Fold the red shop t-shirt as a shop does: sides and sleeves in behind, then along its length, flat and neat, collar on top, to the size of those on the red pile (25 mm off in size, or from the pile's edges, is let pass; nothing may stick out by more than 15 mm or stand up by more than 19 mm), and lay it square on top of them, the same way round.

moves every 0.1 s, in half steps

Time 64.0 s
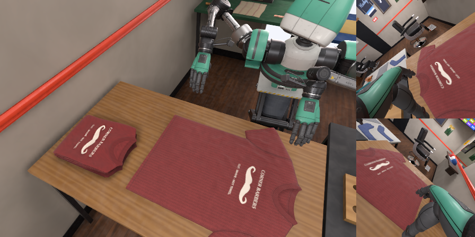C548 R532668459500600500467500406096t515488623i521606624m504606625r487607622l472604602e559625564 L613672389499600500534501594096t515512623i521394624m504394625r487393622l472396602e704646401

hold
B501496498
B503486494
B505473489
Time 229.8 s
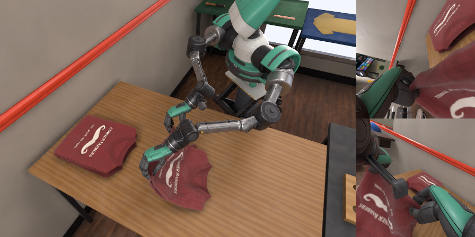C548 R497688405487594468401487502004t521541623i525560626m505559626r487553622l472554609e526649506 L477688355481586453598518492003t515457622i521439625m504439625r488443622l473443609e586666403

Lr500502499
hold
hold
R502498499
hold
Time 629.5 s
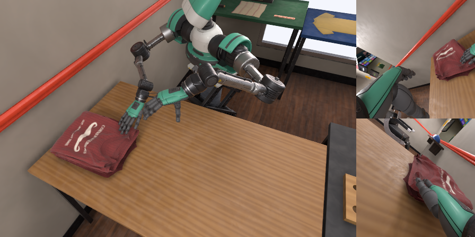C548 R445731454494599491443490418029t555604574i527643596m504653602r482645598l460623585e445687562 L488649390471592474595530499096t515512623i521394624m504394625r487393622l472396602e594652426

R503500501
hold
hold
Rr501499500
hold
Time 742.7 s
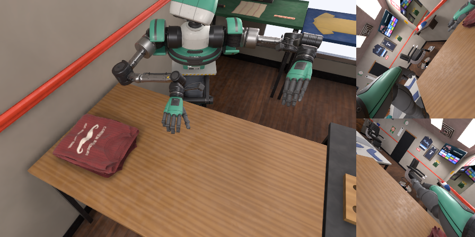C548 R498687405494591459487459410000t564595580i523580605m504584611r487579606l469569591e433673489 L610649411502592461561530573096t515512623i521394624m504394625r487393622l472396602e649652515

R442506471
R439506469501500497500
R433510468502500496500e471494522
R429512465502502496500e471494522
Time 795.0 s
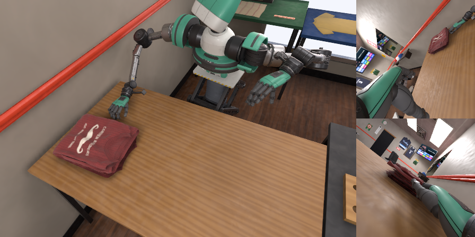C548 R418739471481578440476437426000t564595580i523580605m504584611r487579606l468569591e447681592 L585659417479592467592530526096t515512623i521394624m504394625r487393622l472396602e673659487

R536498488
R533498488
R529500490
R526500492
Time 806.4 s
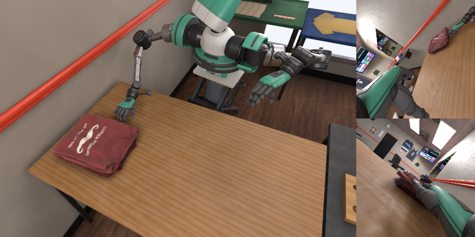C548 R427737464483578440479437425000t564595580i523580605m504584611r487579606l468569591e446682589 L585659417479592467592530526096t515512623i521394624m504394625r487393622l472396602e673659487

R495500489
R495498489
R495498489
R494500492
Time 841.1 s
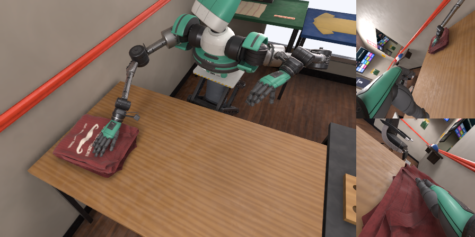C548 R418733420489598481450478416029t556604574i527643597m504653602r483645598l460623586e448676532 L585659417479592467592530526096t515512623i521394624m504394625r487393622l472396602e673659487

R500512500
R500512500
R500512500
R500514500
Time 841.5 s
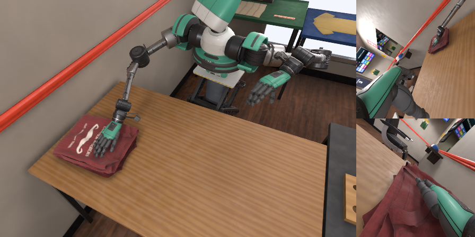C548 R418735420489598481450478416030t556604574i527644596m504654600r483645597l460623586e449677532 L585659417479592467592530526096t515512623i521394624m504394625r487393622l472396602e673659487

R500516500i499500501m500499502e502498496
R500516500m500498503
R500512500
R501514502m500497503r499498501
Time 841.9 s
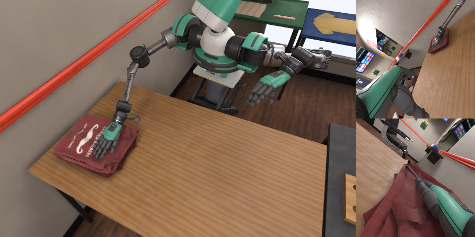C548 R418737420489597480450477416031t556604574i526645595m504655600r483646597l460623585e449677531 L585659417479592467592530526096t515512623i521394624m504394625r487393622l472396602e673659487

R500514500i500498502
R500512500m500497504
Ri501498502m500497504l500500499
Ri501497503m500496504
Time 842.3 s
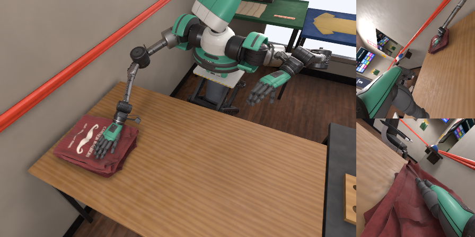C548 R418738420488597480450476417031t556604574i526645595m504655601r482645596l460623585e449677531 L585659417479592467592530526096t515512623i521394624m504394625r487393622l472396602e673659487

Rr500498502
Rm501496504
Rr500498502
Ri501497503r500498503l500500501
hold
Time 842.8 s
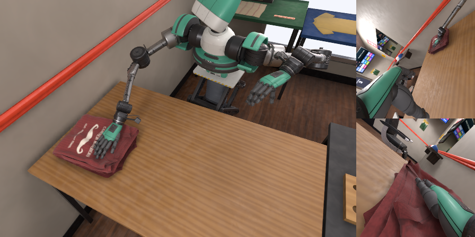C548 R418738420488597480450476417030t556604574i527644596m504654601r482645597l460624584e449677531 L585659417479592467592530526096t515512623i521394624m504394625r487393622l472396602e673659487

R501508502r500499502
R501492502m500496504l500500499
R501474502
R500460500l500499500
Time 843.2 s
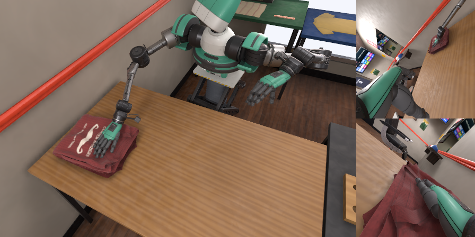C548 R418735420488597480450477417028t556604574i527642598m505652603r483644598l460623584e448676532 L585659417479592467592530526096t515512623i521394624m504394625r487393622l472396602e673659487

R500452500m500498503
R500456500i500501499r500501499l500500501
R501466497i499502498m500502498
R506482487501498497500m500503497
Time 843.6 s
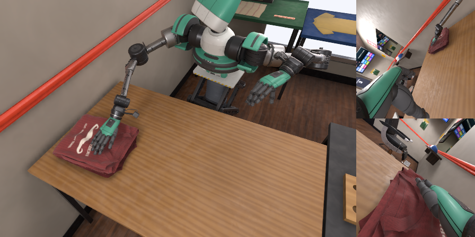C548 R418727420489598481450479416028t556604574i527642598m505651605r482645598l460623585e447673532 L585659417479592467592530526096t515512623i521394624m504394625r487393622l472396602e673659487

R510490472500496500500
R515494457500496500500
R518496447500494500500
R519498449500494500500l500500499
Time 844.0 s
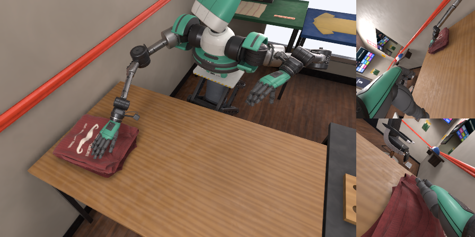C548 R421726411490598481453479414029t556604574i526643597m505653602r483645598l460623585e452673524 L585659417479592467592530526096t515512623i521394624m504394625r487393622l472396602e673659487

R518500455
R512498471498498501500l500500499
Rl500500501
R498500501l500500501
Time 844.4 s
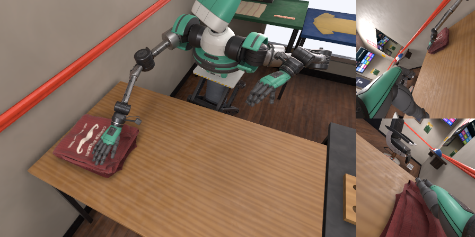C548 R423725405490598481454479414029t556604574i526643597m505653602r483645598l460623584e457673517 L585659417479592467592530526096t515512623i521394624m504394625r487393622l472396602e673659487

hold
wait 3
R500500500
hold
hold
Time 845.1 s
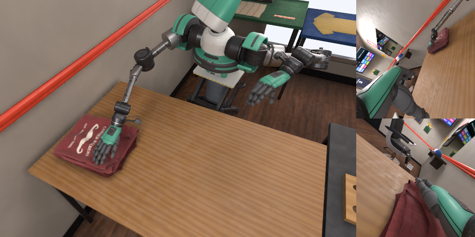C548 R423726405490598481454478414029t556604574i526643597m505653602r483645598l460623586e457673518 L585659417479592467592530526096t515512623i521394624m504394625r487393622l472396602e673659487

R500500500
R500504500
R500508500
R500510500
R500510500
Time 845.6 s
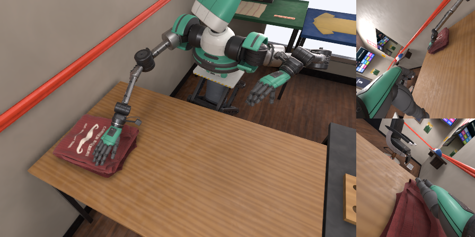C548 R423727405490598481454478414029t556604574i526643597m505653602r483645598l460623586e458674517 L585659417479592467592530526096t515512623i521394624m504394625r487393622l472396602e673659487

R501510502
R503510501
R501510502
R500510500
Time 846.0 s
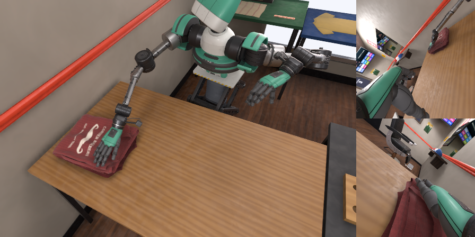C548 R423729405490598480454478414029t556604574i526643597m505653602r483645598l460623586e458675517 L585659417479592467592530526096t515512623i521394624m504394625r487393622l472396602e673659487

R500510500
R502510499
R501510502
R501510502
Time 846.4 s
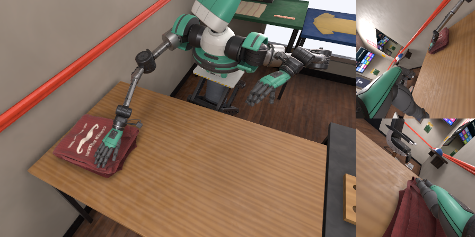C548 R423732405490598481454478414029t556604574i526643597m505653602r483645598l460623586e459676517 L585659417479592467592530526096t515512623i521394624m504394625r487393622l472396602e673659487

R500510500e504496495
R500510500
R500510500
R501514502
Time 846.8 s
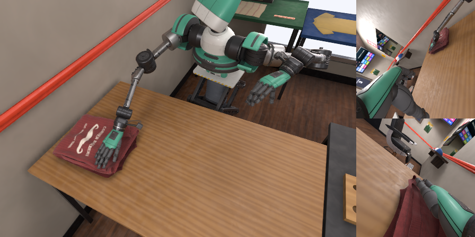C548 R423734405490598480454478414030t556604574i526643597m505654602r483645597l460623586e459676516 L585659417479592467592530526096t515512623i521394624m504394625r487393622l472396602e673659487

R501512502
R501512502m500499500
R503512501i501500500
R503512501i501500501
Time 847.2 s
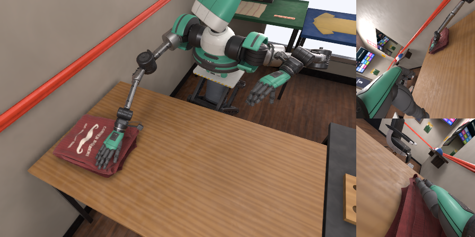C548 R423736405490597480454478414030t556604574i526644596m505654601r482646597l460623586e460677516 L585659417479592467592530526096t515512623i521394624m504394625r487393622l472396602e673659487

R501514502
R501516502m500498502r500498502l500500499
Ri501499500m500498503l500500499
R501510502i501500500m500497504l500500499
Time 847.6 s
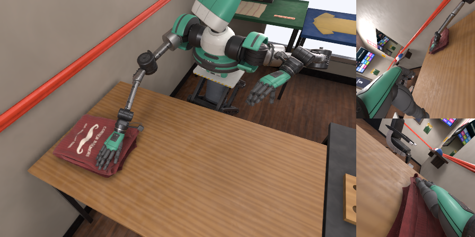C548 R424737405489597479455476414031t556604574i527645595m504655599r482646596l460622587e461677515 L585659417479592467592530526096t515512623i521394624m504394625r487393622l472396602e673659487

Ri501498502r500497503l500500499
Rm500497504l500500498
Ri500497503m500496504l500500498
Ri500497503m500497504r500498503l500501497
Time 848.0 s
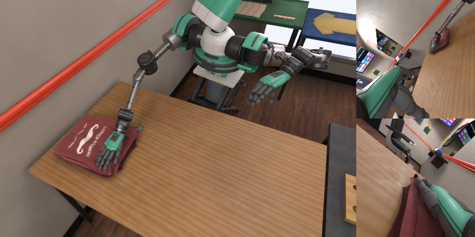C548 R423737405489597479455476414030t556604574i527644596m504654602r482645597l461621588e461678515 L585659417479592467592530526096t515512623i521394624m504394625r487393622l472396602e673659487

Rr500498503l499504491
Rl498505490
Rl499504491
R502504503m500497503l500500499
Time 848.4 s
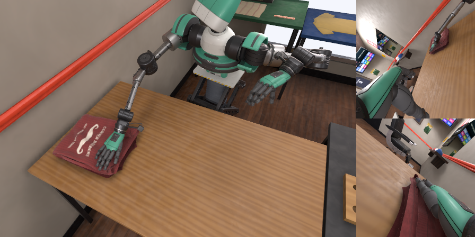C548 R423737405489597479455476414029t556604574i527643597m504653602r482645597l459626579e461678515 L585659417479592467592530526096t515512623i521394624m504394625r487393622l472396602e673659487

R502492503l501498505
R499478503r500497503
R499466503m500498502l500498504
R501458502l500499503
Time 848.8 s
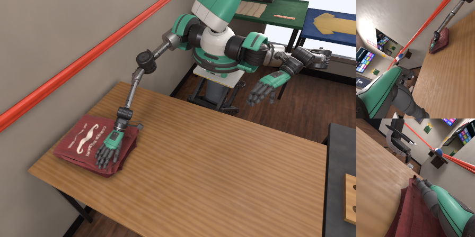C548 R423734405490597480454478414028t556604574i527642598m504652604r482643600l460624583e459676516 L585659417479592467592530526096t515512623i521394624m504394625r487393622l472396602e673659487

R500454500i500501499r500500499
R498452501m500502498r500502498
R500452500
R501452502i500501499m500502498
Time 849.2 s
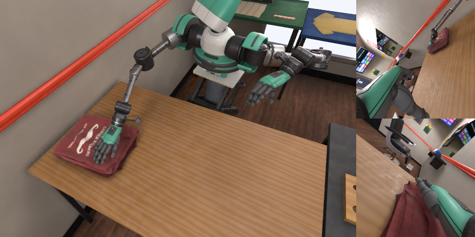C548 R424724405490598480454478414029t556604574i527643597m504653603r482644598l460623585e457672518 L585659417479592467592530526096t515512623i521394624m504394625r487393622l472396602e673659487

R502454506
R502450511
R505452516498502501500e476474525
R507450522497504502500
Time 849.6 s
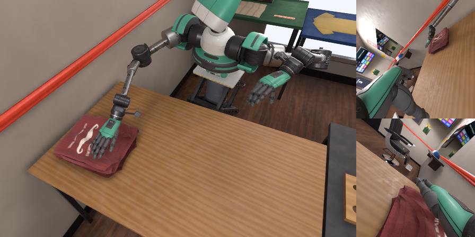C548 R424714407490597480454478414030t556604574i527644597m504653602r482645598l460623585e453667522 L585659417479592467592530526096t515512623i521394624m504394625r487393622l472396602e673659487

R509452528497504502500
R509452532497504502500
R511454538497504502500
R514454543497504502500
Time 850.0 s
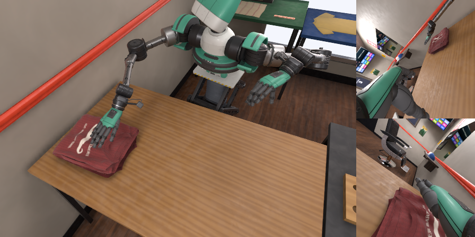C548 R426704414487597478452474416030t556604574i527644597m504653602r482645598l460623585e447664530 L585659417479592467592530526096t515512623i521394624m504394625r487393622l472396602e673659487

R515456548495506503500
R517458551495506503500
R516462554495506503500e480484554
R518464556495506503500e483484554
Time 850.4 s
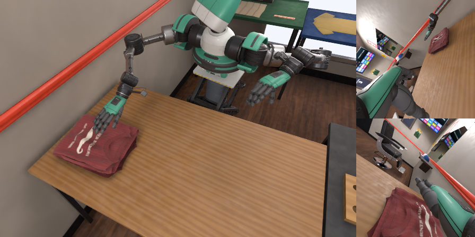C548 R430695424483595474449469420030t556604574i527644597m504653602r482645598l460623585e442661542 L585659417479592467592530526096t515512623i521394624m504394625r487393622l472396602e673659487

R519468557495506503500e485488553
R520472559495506503500e487492552
R520476559495508503500
R519476557495508503500
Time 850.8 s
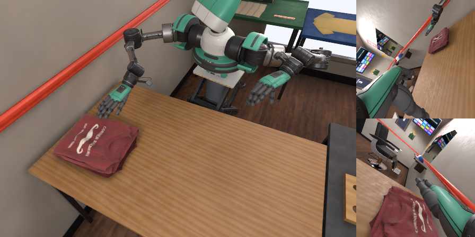C548 R433689437479593471446464424030t556604574i527644597m504653602r482645598l460623585e439659553 L585659417479592467592530526096t515512623i521394624m504394625r487393622l472396602e673659487

R518480556495506503500
R515484552495506503500
R514486546497506502500
R513490537497504502500
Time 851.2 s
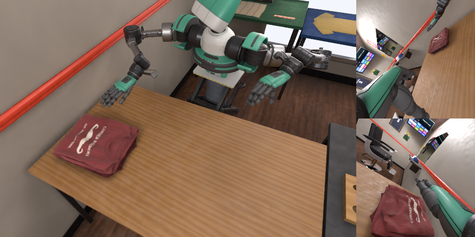C548 R437685448475591468443459428030t556604574i527644597m504653602r482645598l460623585e438659562 L585659417479592467592530526096t515512623i521394624m504394625r487393622l472396602e673659487

R507494522
hold
hold
hold
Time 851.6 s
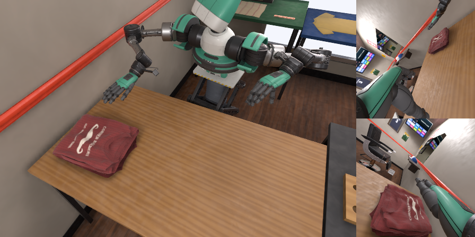C548 R438685450474591467443458429030t556604574i527644597m504653602r482645598l460623585e438659565 L585659417479592467592530526096t515512623i521394624m504394625r487393622l472396602e673659487

hold
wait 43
Rt501499500i499493506m500497502
Rt504497502i498472516m500481513r501491507l500499501
Rt507495502i497453512m500456517r503469516l503483511
